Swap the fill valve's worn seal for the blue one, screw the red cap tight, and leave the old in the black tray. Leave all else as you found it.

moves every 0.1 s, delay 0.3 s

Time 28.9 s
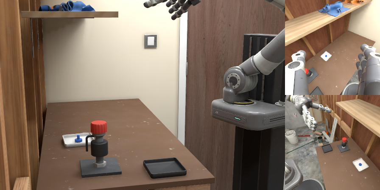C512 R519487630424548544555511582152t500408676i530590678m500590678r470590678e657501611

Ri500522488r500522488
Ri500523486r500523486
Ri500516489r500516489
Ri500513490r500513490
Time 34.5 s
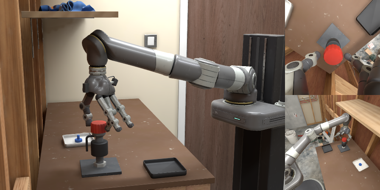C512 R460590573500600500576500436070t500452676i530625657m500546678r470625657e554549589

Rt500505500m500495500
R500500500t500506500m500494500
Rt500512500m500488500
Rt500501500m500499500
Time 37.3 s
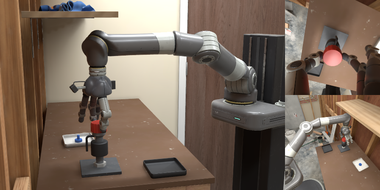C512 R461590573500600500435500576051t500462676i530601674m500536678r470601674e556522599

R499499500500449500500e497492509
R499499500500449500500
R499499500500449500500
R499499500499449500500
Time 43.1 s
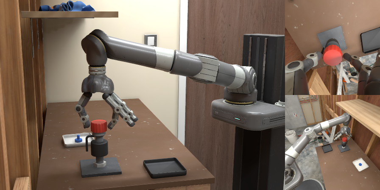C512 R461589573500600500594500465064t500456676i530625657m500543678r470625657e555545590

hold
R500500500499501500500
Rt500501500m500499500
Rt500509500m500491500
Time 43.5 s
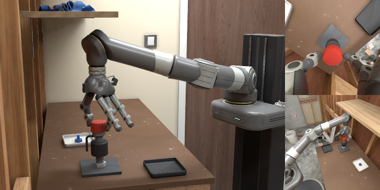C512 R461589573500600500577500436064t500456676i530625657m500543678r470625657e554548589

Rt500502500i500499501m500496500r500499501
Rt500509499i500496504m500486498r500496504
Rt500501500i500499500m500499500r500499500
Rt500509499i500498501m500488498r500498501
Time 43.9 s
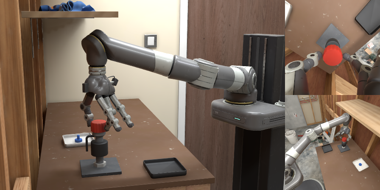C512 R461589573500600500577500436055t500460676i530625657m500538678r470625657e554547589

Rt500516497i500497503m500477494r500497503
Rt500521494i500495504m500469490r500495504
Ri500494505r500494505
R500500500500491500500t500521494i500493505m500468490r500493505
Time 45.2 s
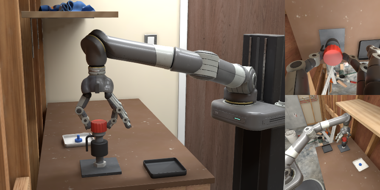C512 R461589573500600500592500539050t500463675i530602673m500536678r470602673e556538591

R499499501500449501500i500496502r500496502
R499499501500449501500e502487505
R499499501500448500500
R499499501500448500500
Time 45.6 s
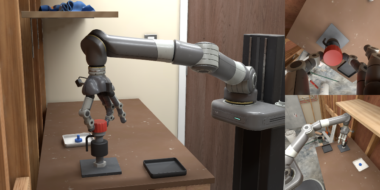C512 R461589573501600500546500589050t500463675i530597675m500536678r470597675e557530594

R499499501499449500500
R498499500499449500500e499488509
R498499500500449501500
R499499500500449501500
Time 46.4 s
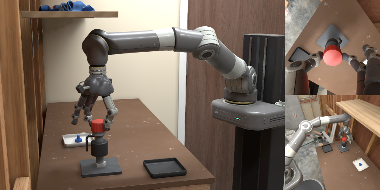C512 R461589573500600500411500545050t500462675i530595676m500536678r470595676e556518601

R499499499500449500500
R499499500500449500500
R499499500500449499500
R499499500500449499500e495496509
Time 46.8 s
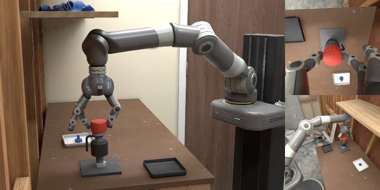C512 R461589573500600500405500468050t500462675i530595676m500536678r470595676e554515606

R500499500500449500500
R500499500500449500500
R500499500500449500500
R500499500500449500500
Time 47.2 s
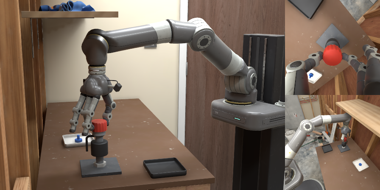C512 R461589573500600500456500410050t500462675i530595676m500536678r470595676e552512610

R500499500500449500500
R500499500500449500500e495498507
R500499501500455500500
R500499500500466500500
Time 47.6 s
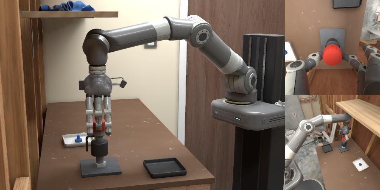C512 R461589573500600500533500405050t500462675i530595676m500536678r470595676e550509615

R500498501500480500500
R500498500501492500500
R500498500
hold
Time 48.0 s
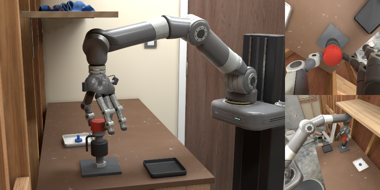C512 R461588573500600499581500441050t500462675i530595676m500536678r470595676e549508618

hold
R501492501497500505500
R502485502494501509500
R505482507493504510500
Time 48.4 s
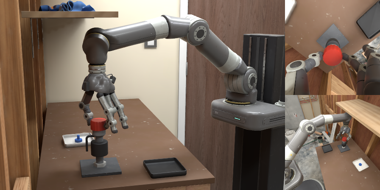C512 R461588573500600500583500444050t500462675i530595676m500536678r470595676e549509617

R505487511493508508500
R505493515495514504500
R506497520497518500500
R505499522497520498500
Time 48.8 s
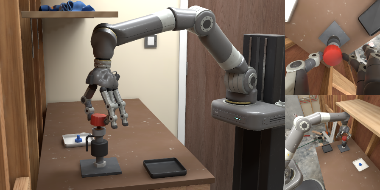C512 R462582576487599491579505439050t500462675i530595677m500536678r470595676e559495623

R505499522497520497500
R505500520498520497500e508494501
R505500518498521497500e508495499
R505500518498523497500
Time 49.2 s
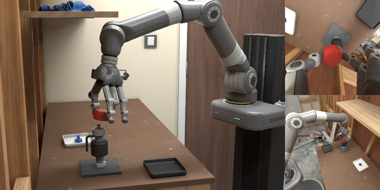C512 R464581583485598490561501420050t500462675i530595677m500536678r470595676e564490627

R505500520498525496500
R505499518499526496500
R504500516499527496500
R504500516499527496500
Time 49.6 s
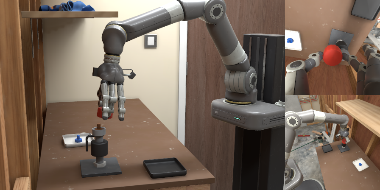C512 R466581592486599492530496405050t500462675i530595677m500536678r470595676e567488627

R504501517499526496500
R504502517499526496500
R505504516499527496500e502503494
R505507516500527496500
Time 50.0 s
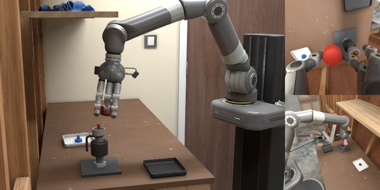C512 R468581600489599495489493401050t500462675i530595677m500536678r470595676e568487627

R504511517500526496500
R503517517500526497500
R504524517500527497500
R505533515500526497500
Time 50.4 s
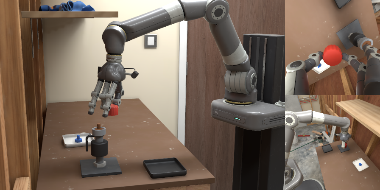C512 R470583607493600497450494414050t500462675i530595677m500536678r470595676e568489624

R504541515500525498500
R503547514500523498500e489517484
R503547513500520498500e487520483
R503542510501515499500
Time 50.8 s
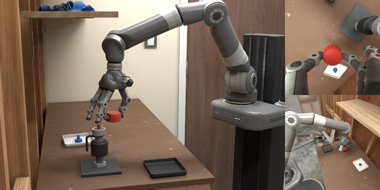C512 R472596614497600499419497441050t500462675i530595677m500536678r470595676e566493620

R502534508501512499500
R502525506500508500500
R501519503500505500500
R501516501
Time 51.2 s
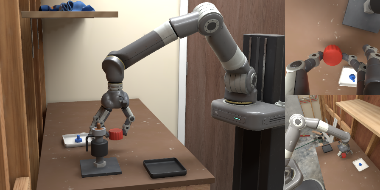C512 R473615619500600500406500466050t500462675i530595677m500536678r470595676e560501614

R500515501500501500500t500516496m500476493
R500509501t500505499m500491498
R500503500t500499500m500501500
Rt500498500m500502500
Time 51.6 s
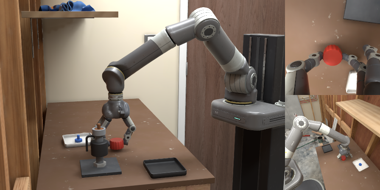C512 R473624620500600501404501473050t500462675i530595677m500536678r470595676e557505612

Rt500497500m500503500
Rt500497500
hold
Ri500507497m500501500r500507497
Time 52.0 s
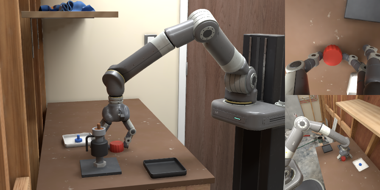C512 R473625620500600500404500473055t500460676i530595677m500538678r470595676e557505612

Ri500517491m500501500r500517491
Ri500521487r500521487
Ri500518487r500518487
Ri500514489r500514489
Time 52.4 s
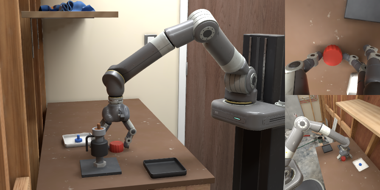C512 R473626620500600500404500473059t500458676i530602674m500540678r470602674e557505612

hold
R500497500t500495500i500506495m500504500r500506495
R500485500t500494500m500505500
R500471498499501501500t500504500m500496500
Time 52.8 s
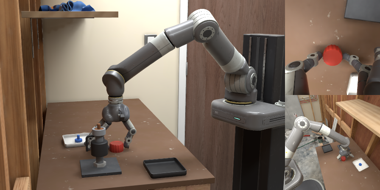C512 R473625620500600500404500473060t500458676i530622659m500540678r470622659e557505612

R500461490497507506500t500512500i500501499m500488500r500501499e523480502
R499457482495513510500t500512500m500488500e533478499
R499458474492518512500t500512500m500488500
R498461472490520512500t500512500m500489500
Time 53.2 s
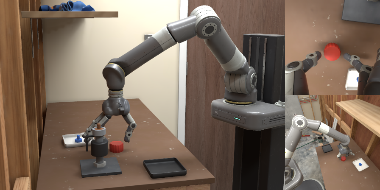C512 R473614619496600498403496477057t500458676i530624657m500539678r470624657e563499614

R497463471487520512500t500504499i500499501m500493498r500499501
R497465470485520511500t500502500i500501500m500498500r500501500
R497467471483519510500t500502499i500500501m500497499r500500501
R497469472481518508500t500509498i500495504m500487497r500495504
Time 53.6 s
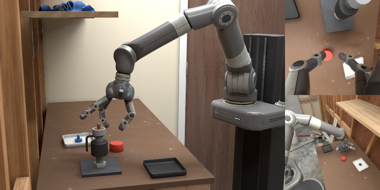C512 R471597606476596487403477508031t500471676i530624657m500525678r470624657e578490615

R497474473479517506500t500500501i500499500m500500501r500499500
R497479472478516505500t500506499i500497502m500491498r500497502e512488514
R497487473477514504500t500499501i500503497m500505502r500503497e505491514
R497495475477512502500
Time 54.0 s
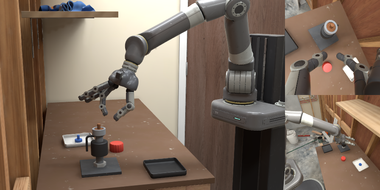C512 R470583593459586470414473543020t500475675i530621660m500518676r470621660e588483621

R497499481481509501500t500499501i500503498r500503498
R498500486486506500500m500503501
R499500492492503500500
hold
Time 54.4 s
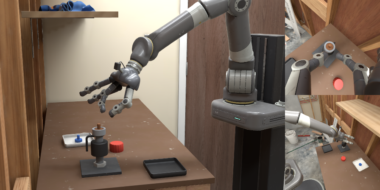C512 R468579582449573454425488565024t500475675i530624657m500522678r470624657e589480626

hold
hold
R496508495
R491516490
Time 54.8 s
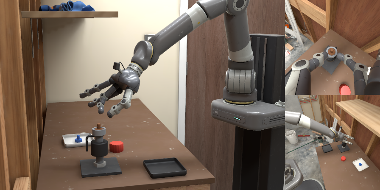C512 R468579580448569450426493567025t500475676i530625657m500523678r470625657e588480626

R488518489
R490515491
R493512494t500503499i500498502m500495499r500498502
R494509495t500502500i500499500m500498500r500499500
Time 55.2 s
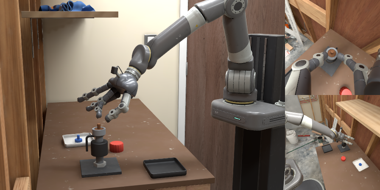C512 R465585577448570451426493567025t500475676i530625657m500523678r470625657e584484621

R497505497t500503499i500499501m500496499r500499501
Rt500501500i500500499m500500501r500500499
Rt500502500i500502498m500496499r500502498
R500500500t500503501i500503497m500497501r500503497
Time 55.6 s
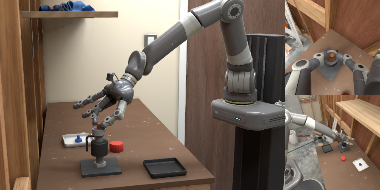C512 R462589575448570450426493567021t500476675i530622659m500520678r470622659e581487618

Rt500504500m500495500
Rt500504500
Rt500501499m500499499
Rt500504499i500502498m500496498r500502498
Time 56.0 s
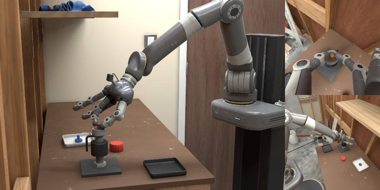C512 R462589575448570450426493567015t500478676i530621660m500517678r470621660e581487617

Rt500506497i500498502m500492496r500498502
Rt500507497i500494505m500491496r500494505
Rt500507497i500492506r500492506
R499499501t500507498i500492506m500494498r500492506
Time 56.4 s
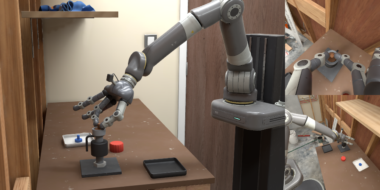C512 R462589574448569450426493567011t500479676i530620661m500513676r470620661e581487617

R499496501i500493505r500494505
R500493502i500494504r500494504
R500489501t500507498i500495503m500494498r500496502
R501489500t500504499m500496499r500498501
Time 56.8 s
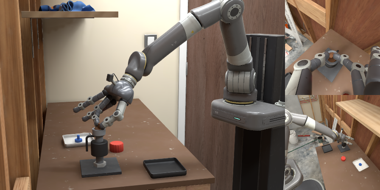C512 R462588574448570450426493567008t500480675i530611668m500511676r470612668e581487618

R500488499t500501500m500498500r500505497
R500487500r500509494
R500491500i500501499r500510493
R500497500t500503499m500496498
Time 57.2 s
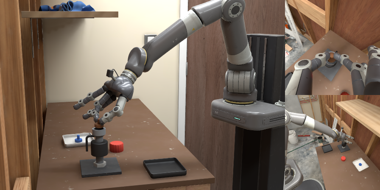C512 R462584575448569450426493567008t500481675i530606671m500513677r470604673e583485620

hold
hold
R509493500
R519487499m500496499r500506496
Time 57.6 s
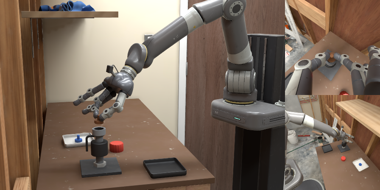C512 R462581575448570450426493567009t500481676i530607670m500512677r470609670e583484620

R533491497500501500500
R542502496
R545512496500501500500i500499500m500495498e524487519
R544518496500501500500t500504499i500497501m500494498r500500499
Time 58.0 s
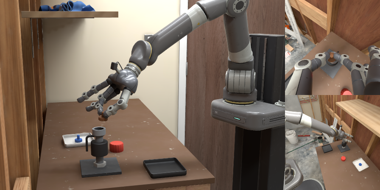C512 R470578574448569451427493568009t500481676i530607670m500513677r470612668e590480626

R543523496t500502499m500496498
R542526496501501499500i500500501m500496499r500501499
R541528496i500502499
R541529496500501500500r500506496
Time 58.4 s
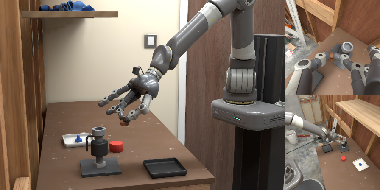C512 R490585573447569451428493569008t500481676i530604671m500512677r470610669e599475633

R540530497i500501499
R538529497500501500500
R536528497
R533528497500501500500
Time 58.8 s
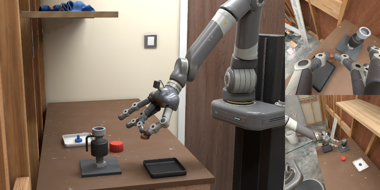C512 R508597571446569452429492570008t500480676i530606670m500512677r470612668e610477626

R522526498m500496498
R510522499t500504499i500499501m500495497
R502513500500500499500t500503499i500498501m500496498r500499500
R500504501i500499500
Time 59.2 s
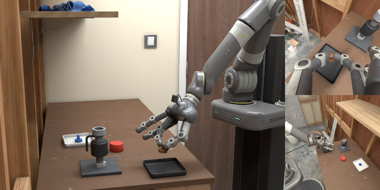C512 R521609570445569453430492571008t500480676i530607670m500512677r470614666e622486612

R501500501r500501499
Rt500502500i500502499
R500502500
R500509500
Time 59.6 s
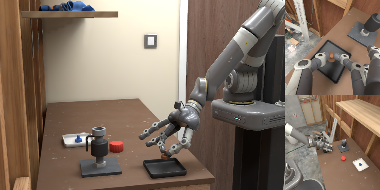C512 R522613570446570453430493571008t500481676i530605671m500512676r470609670e623489609

R500517500
R500518499
R500515500
R499511501
